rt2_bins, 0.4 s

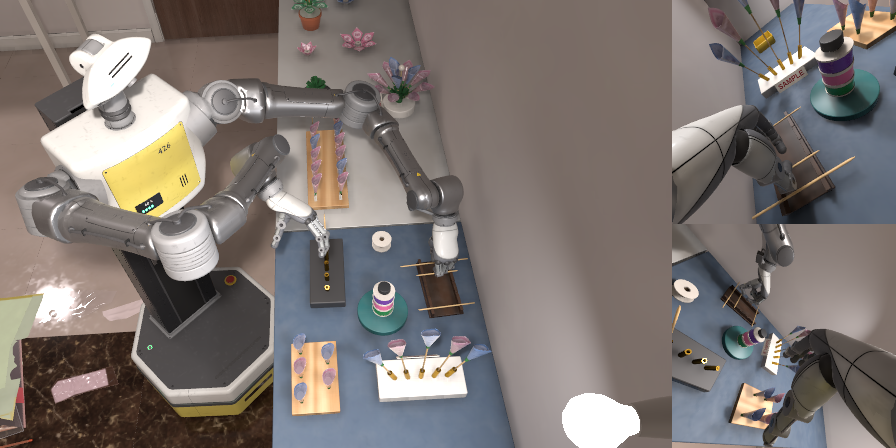R 443 151 279, 27 -36 -89, 86 51 5, 104, tips 9 -10 133, 25 112 135, 7 113 135, -11 113 131. L 658 448 72, -11 6 -99, -76 64 13, 4, tips 17 -36 122, 18 -66 124, 7 -47 80, -11 -44 71. Base. Camera 1070 -346 1397, -43 43 -79, 73 68 -3

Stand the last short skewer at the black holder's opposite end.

0 128 128 128 128 128 128 0 128 128 128 128 128 128 128 128 128 128 128 128 130 130 128 130 126 129 247 128 128 128 128 128 128 128 128 128 128 128 128 128 128 128
